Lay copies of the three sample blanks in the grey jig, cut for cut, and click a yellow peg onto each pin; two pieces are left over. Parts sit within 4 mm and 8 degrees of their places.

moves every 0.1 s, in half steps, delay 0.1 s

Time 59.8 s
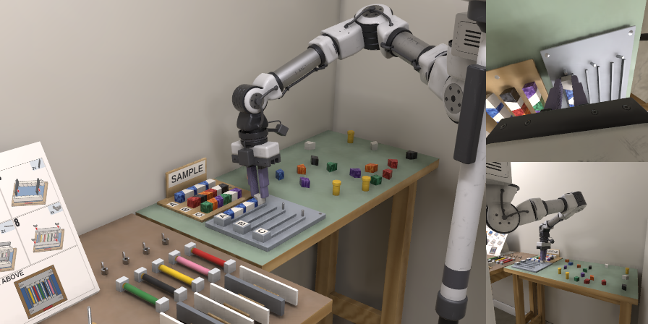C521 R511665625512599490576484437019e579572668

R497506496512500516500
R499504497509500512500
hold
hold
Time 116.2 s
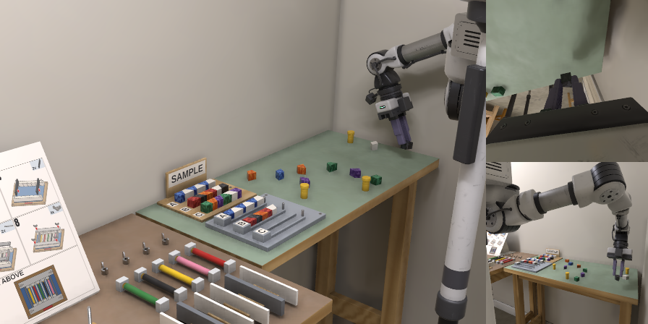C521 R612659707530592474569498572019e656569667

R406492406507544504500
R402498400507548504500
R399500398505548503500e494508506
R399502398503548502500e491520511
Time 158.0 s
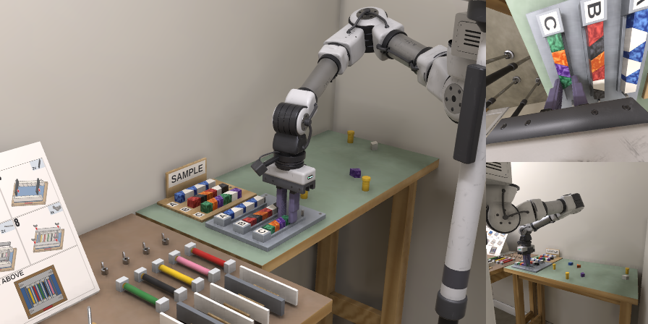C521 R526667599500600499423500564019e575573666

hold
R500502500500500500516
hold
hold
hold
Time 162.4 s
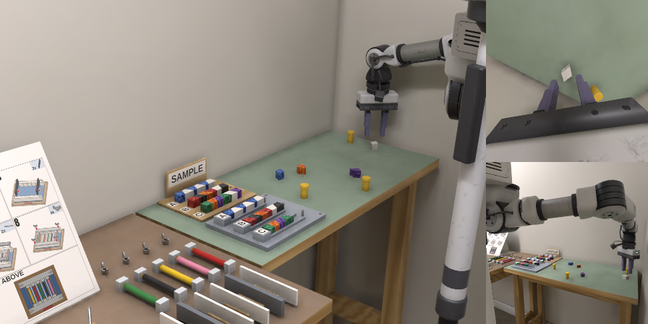C521 R597663734500600500401500490035e656580670

R500532500
R499534502500500500479
R499526502
R500514500
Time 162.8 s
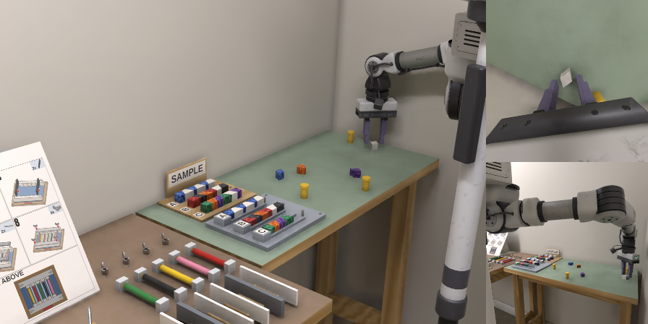C521 R597669734500600499401500490035e655583670

hold
hold
R500502500
R500502500500500500494
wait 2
R500492500
R500482500
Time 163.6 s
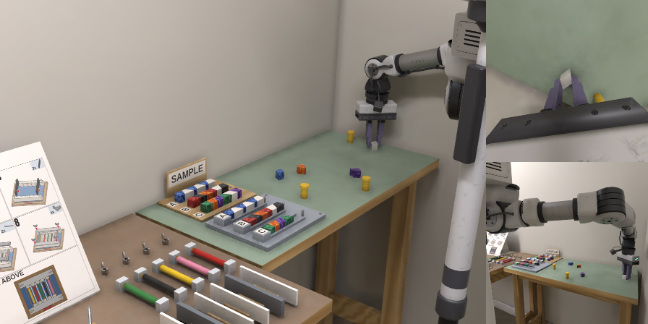C521 R597671734500600499401500490019e655584671

R497468496
R493458487500502500500
R484454468500506500500
R472458448500510500500
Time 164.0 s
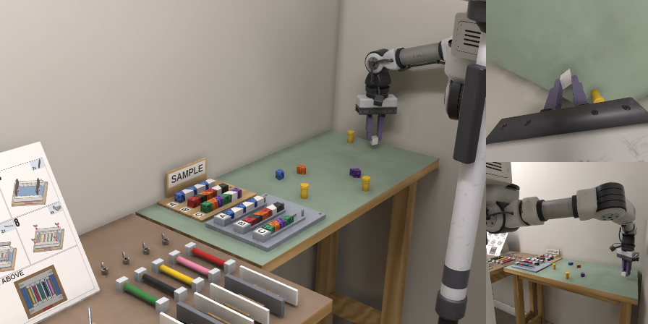C521 R596665733500600500400500490019e656581670

R460470420498514499500
R448482400497516498500
R442492387497520498500
R440498382498520499500
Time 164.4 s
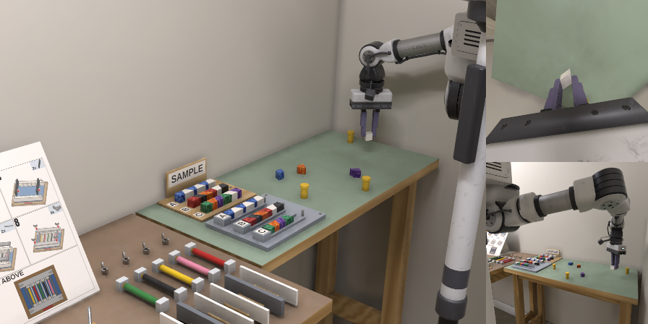C521 R588658718501600499400501500019e658573667

R439500379498520499500
R438500378497522498500
R436500377497522498500
R438500378498522499500
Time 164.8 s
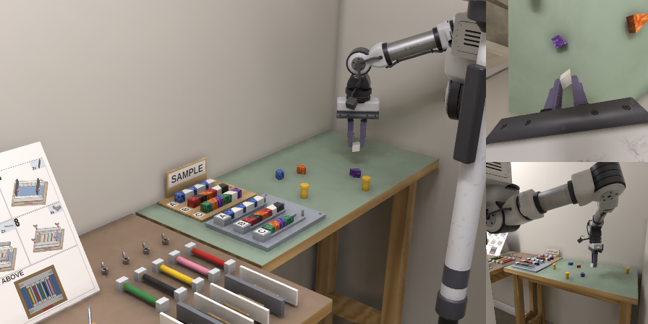C521 R576657692503600498401503515019e655567667

R438500378498522499500
R437500380497520496500e442512525
R437500380497520496500e434522527
R437500380498522499500e423514523
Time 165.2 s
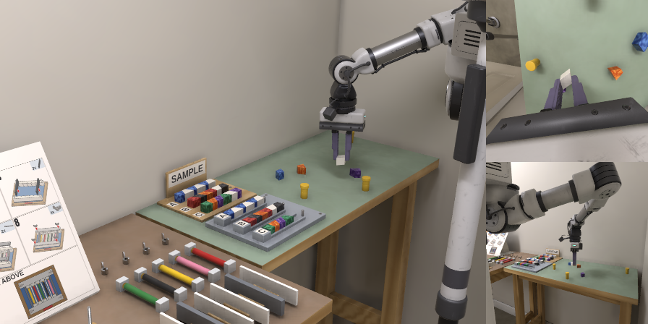C521 R564657670504600497404504529019e645566671

R439500379498522499500
R439500379499522497500
R438502381499522497500
R438502381499520497500
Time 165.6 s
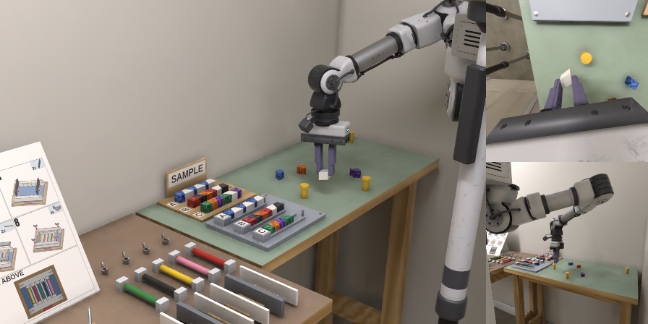C521 R550657641506600495411507545019e625567675

R438504381499520497500
R443508385499520497500
R450512401498518499500
R460514420498514499500
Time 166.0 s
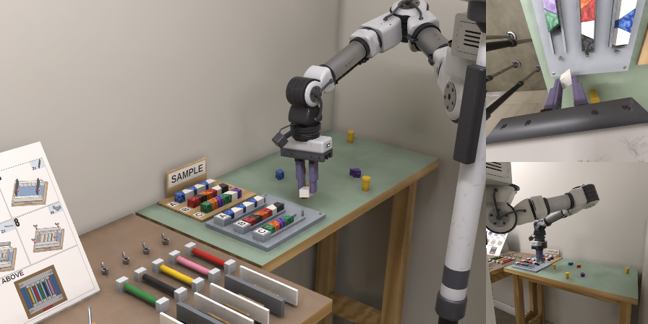C521 R537659616508600495419509557019e598569674

R472512448498510499500
R484510471500506500500
R493506487
hold
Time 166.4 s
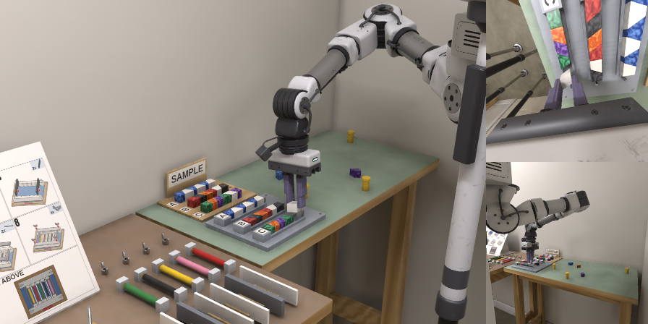C521 R531661604508599493424510564019e584571670

hold
R499502502
hold
hold
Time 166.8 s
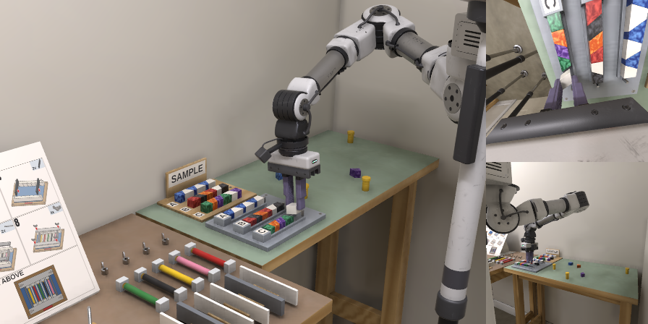C521 R530662603508599493424510564019e583572670

hold
R500504500498500499500
R502510501497500498500
R501516503495500497500
R499518502496500495500
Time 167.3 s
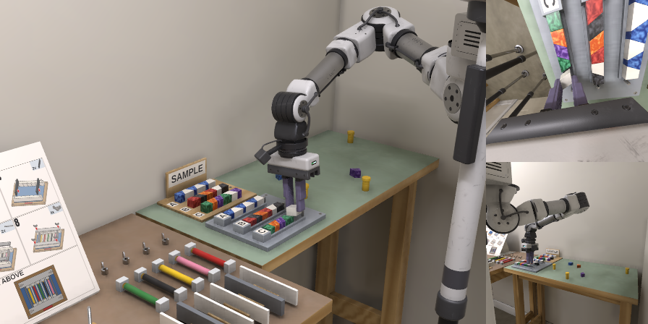C521 R531663603509599492424512564019e584573670

R499516502497500496500
R498512499
R495506502
R492504502503500504500
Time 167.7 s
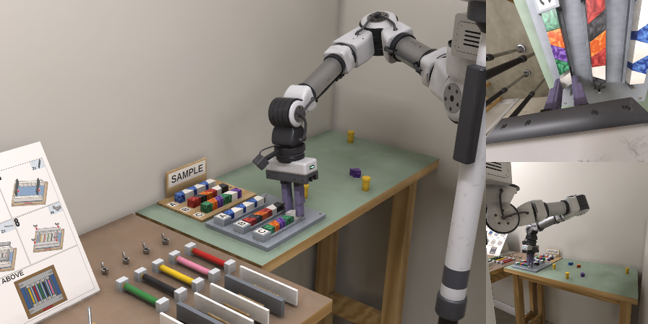C521 R530666603511599490424515563019e583576670

R494506499508500511500
R497508496512500516500
R499506497513500514500
R499504497509500509500
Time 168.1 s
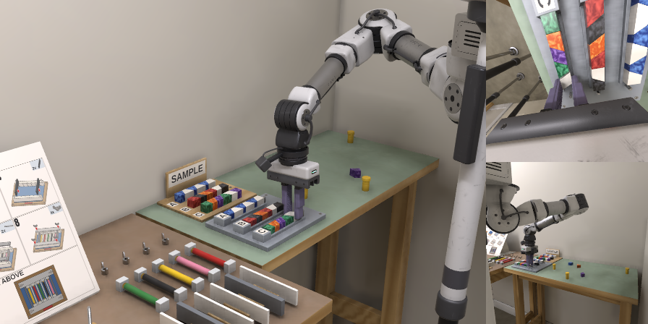C521 R529667603503600496423505564019e582574670

hold
hold
hold
R501500498500500500516
hold
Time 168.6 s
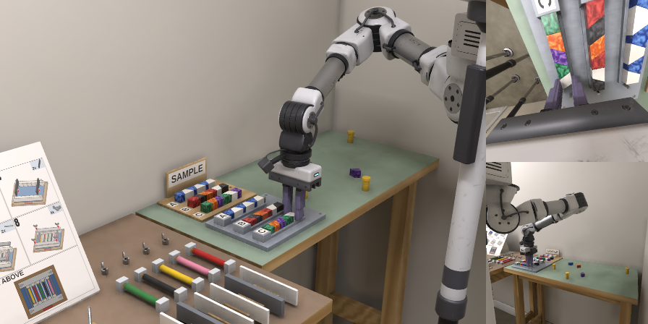C521 R529667603500600499423501564019e581573669

R500500500
hold
hold
hold
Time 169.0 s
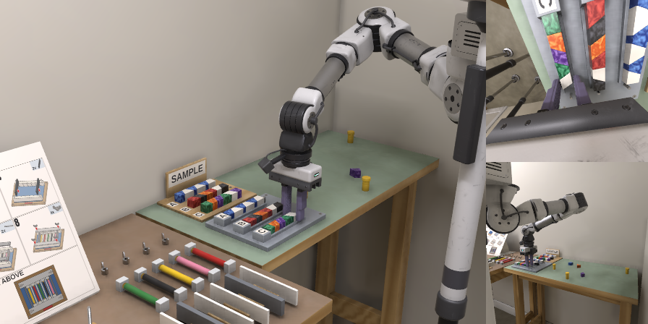C521 R529667603500600499423501564033e581573669

hold
hold
R500494500
R500488500
R503480504
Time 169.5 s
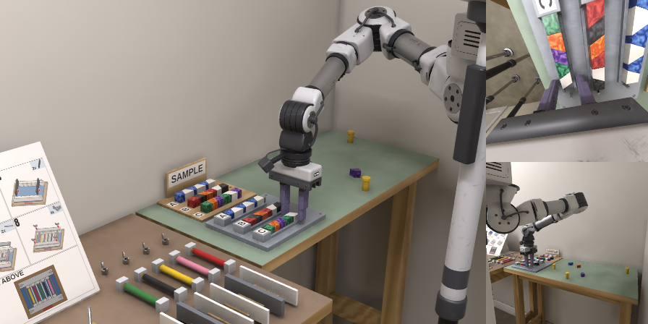C521 R529667603500600499423501564035e581573669

R508474511500504500500
R520470530500510500500
R533472553502516501500
R549480576500522500500
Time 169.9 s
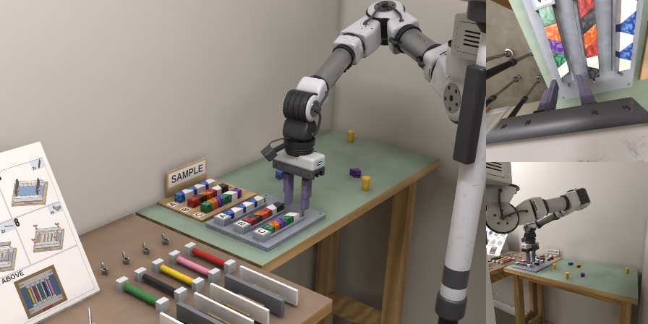C521 R532661607500600499426501567035e586569670

R560488593500528500500
R569494607501532498500e638492520
R573498612501534498500e647518516
R574500614500536500500e644516500
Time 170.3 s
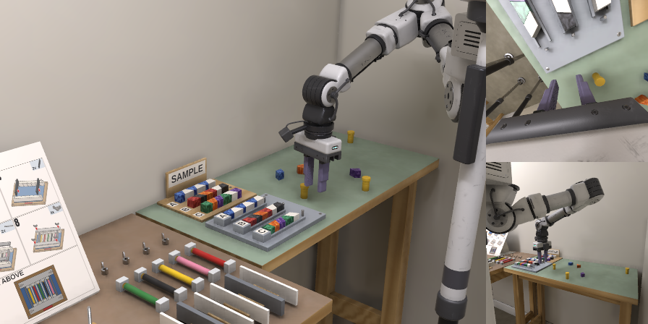C521 R543659624500600499439500579035e611565675

R572502613500534500500e634500486
R574502614501534498500e619492475
R573502616503534499500
R572504613503534499500
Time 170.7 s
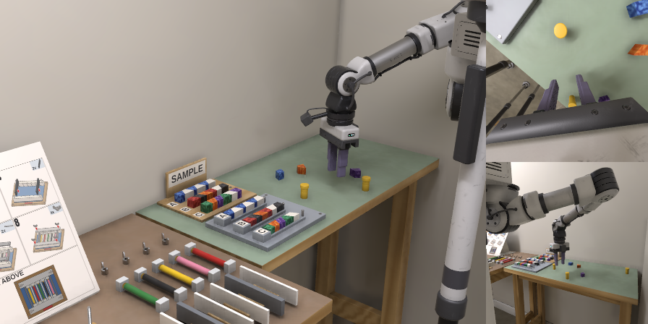C521 R560659652500600499464501593035e640567673

R569508607501534498500
R560512593501530498500
R548514575500522500500
R532514550502514501500
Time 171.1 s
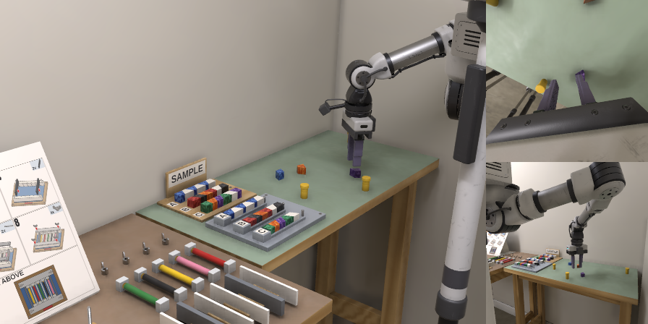C521 R574661673500600500486500599035e656566666

R518510529503508499500
R508506514501504498500
hold
R500502500
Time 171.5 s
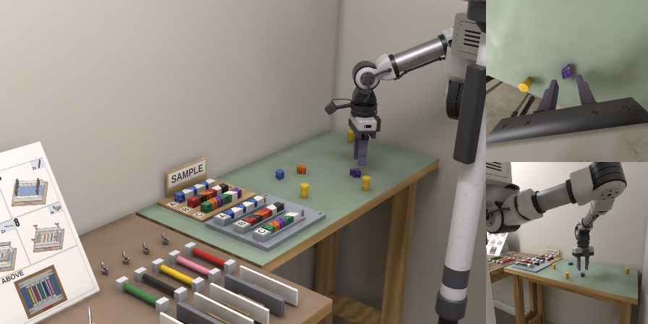C521 R578663679500600500492500600035e660568665

hold
hold
R498512499
R498522499
R500532500500502500500
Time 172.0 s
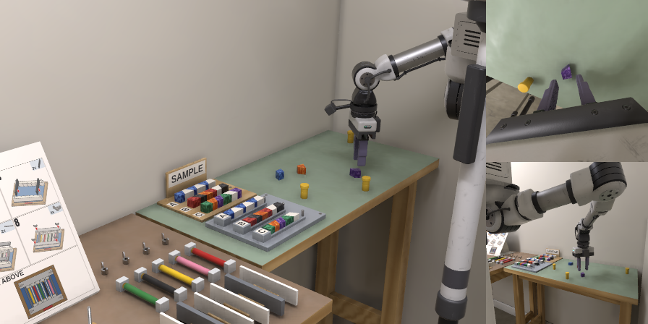C521 R578664679500600500492500600035e660568665

R499534502502502501479
R500526500
R500512500500500500500
R500504500
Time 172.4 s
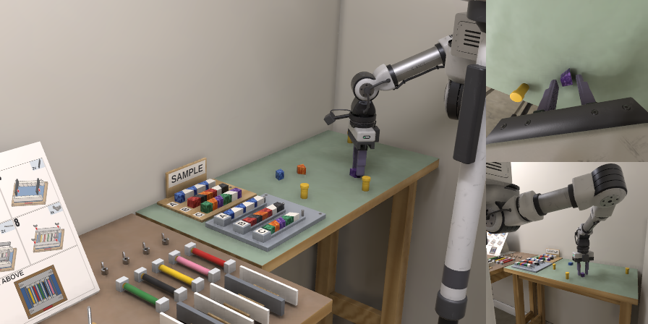C521 R577670679500600501493499600035e659572667

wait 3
R500502500500500500494
hold
hold
R500492500
R498482499
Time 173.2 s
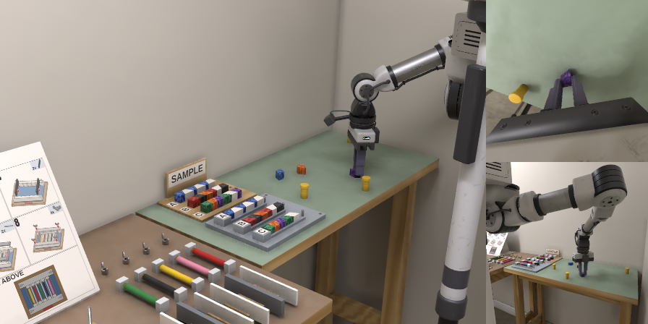C521 R577670679500600500493500600019e658572667

R497468496500498500500
R494458490500496500500
R483456472498492499500
R470458451498484499500
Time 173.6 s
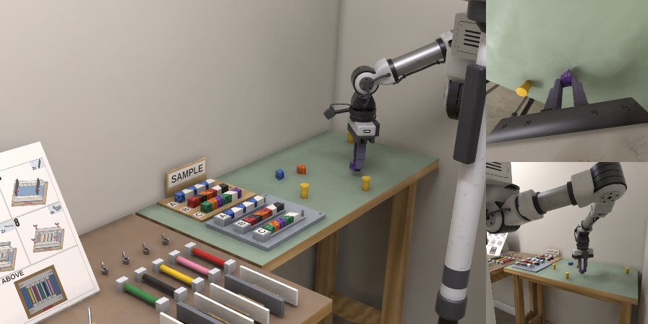C521 R577664678500600500491500600019e659569666

R455470429497476498500
R444482411497472498500
R437492399497468498500
R436498393497466496500
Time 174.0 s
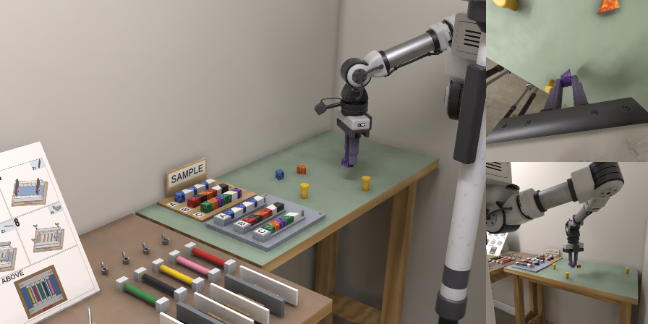C521 R568658664501600499476502597019e651565668

R434500392495466497500
R433500394495466497500
R433500394494466499500
R434502392494464499500
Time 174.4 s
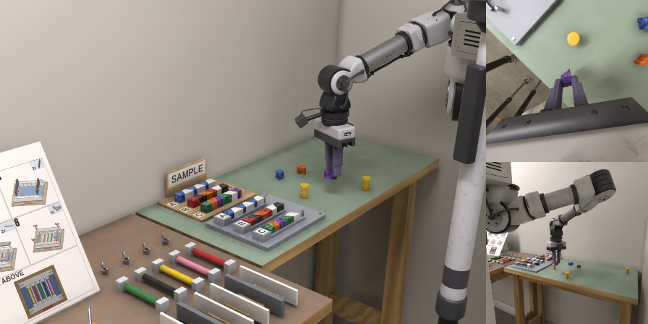C521 R554657641504600497453505588019e631566674

R436506393494466499500
R437508399496468500500
R446512412496472500500
R458514428496476500500
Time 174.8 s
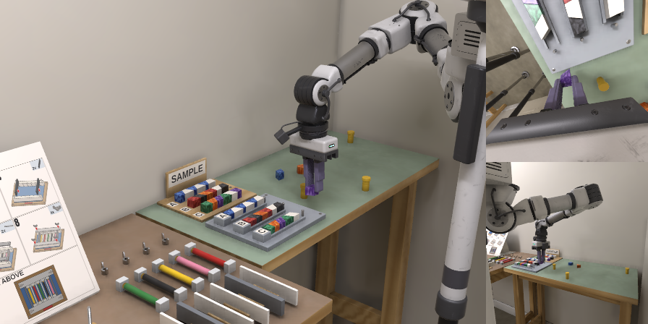C521 R541658619507600495433508573019e604570675

R472512452496484500500
R482510474497492501500
R491506491
R497504496
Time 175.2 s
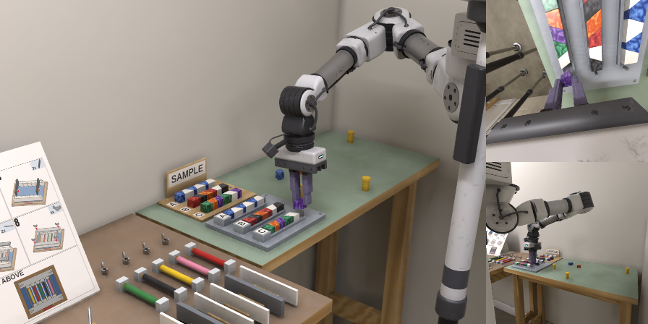C521 R534661608508599493424510564019e590574673

hold
hold
hold
R500506500501498498500
R499510502499498497500
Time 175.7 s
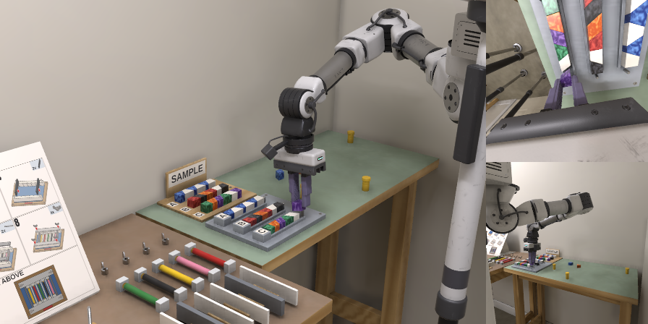C521 R534662607507599493424510564019e590574673

R499516502497500496500
R499518502497500496500
R498516499
R497512501
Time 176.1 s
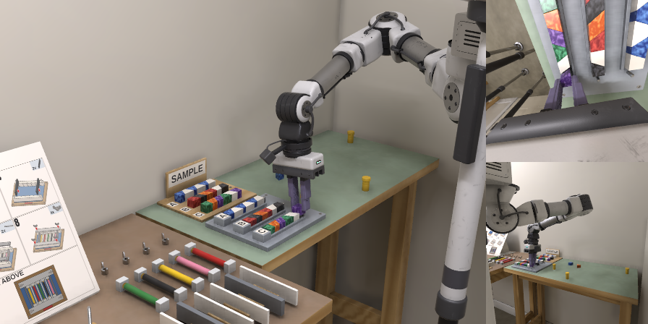C521 R534665608510599492424513563019e589576673

R496508503
R494504503501500503500
R493506501509500509500
R496508495514500517500
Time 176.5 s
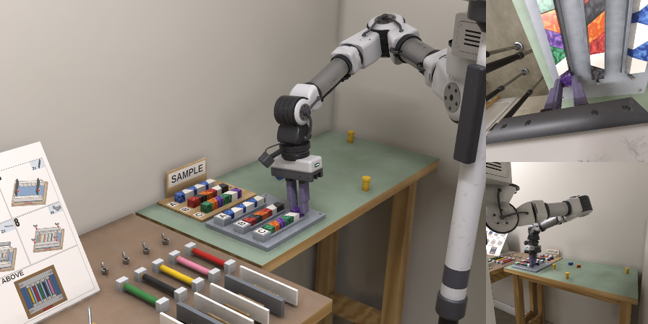C521 R533666608510599492423513563019e588577673

R497506496512500516500
R499504497508500511500
R501502498504500505500
hold
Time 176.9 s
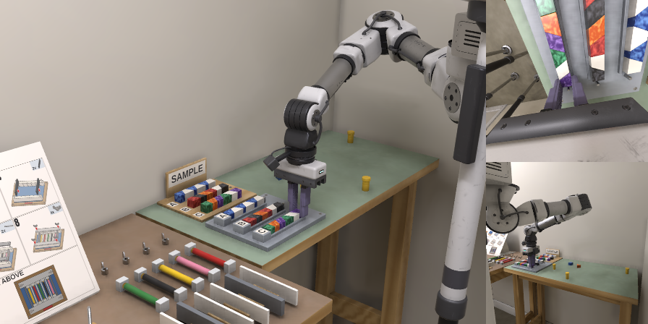C521 R533667607501600499423501564019e587575672

hold
R500502500500500500516
hold
hold
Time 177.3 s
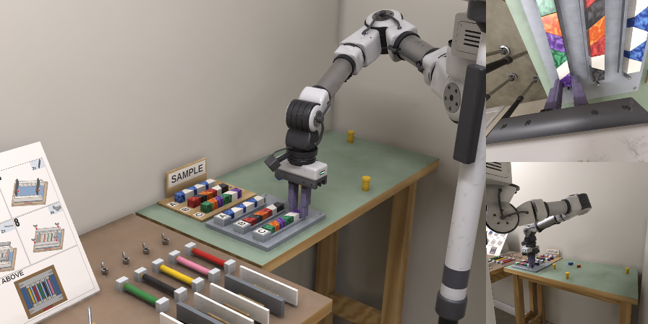C521 R533667607499600500423499564019e586575672

R500500500
hold
hold
hold
R500494500
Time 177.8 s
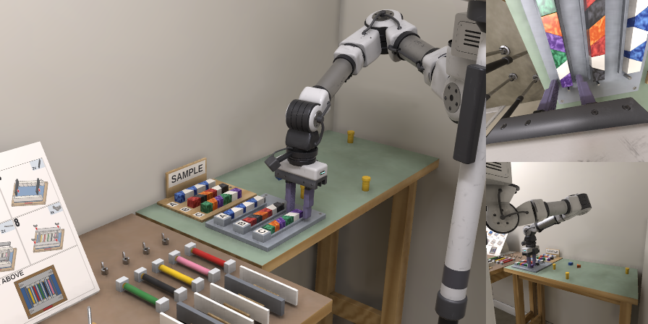C521 R533667607499600500423499564035e586575672

R500488500
R502478505
R502472517
R507470541500498500500
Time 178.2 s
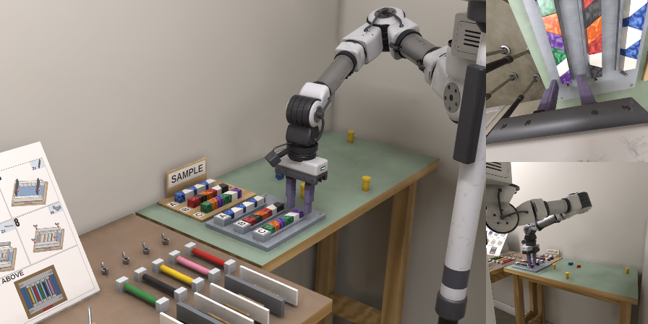C521 R533665607500600500423499564035e587573672

R513474567500496500500
R516484594500494500500
R520492612500492500500
R521500610498492499500
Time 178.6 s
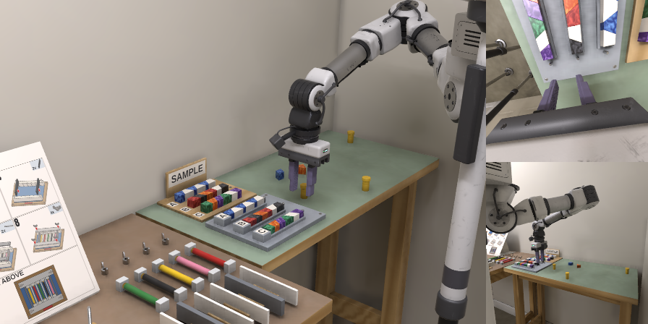C521 R536660623499600500421499561035e601569675

R517506597498492499500
R510508568
R508506539
R505502516
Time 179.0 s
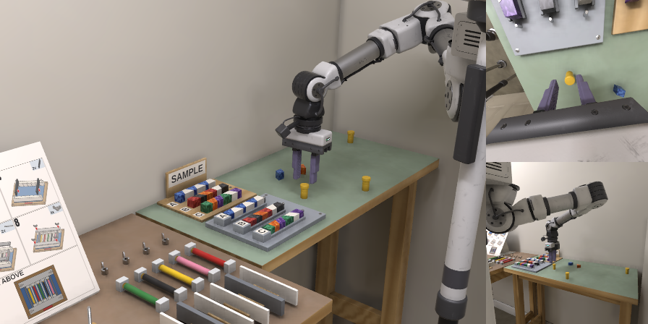C521 R539660641499600499418500557035e616570676

hold
R499502502
hold
hold
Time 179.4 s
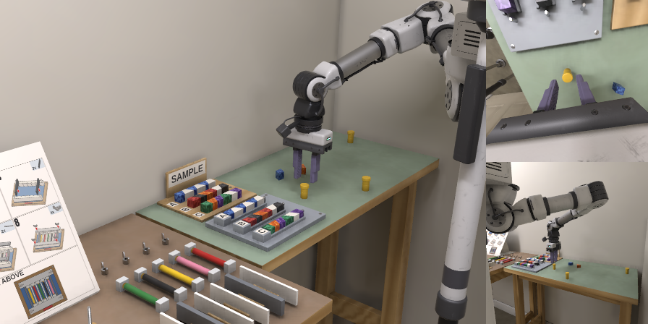C521 R539661642500600499418500557035e617570676

hold
R498510499
R497520501
R499528502500498500500
R500530500500498500497
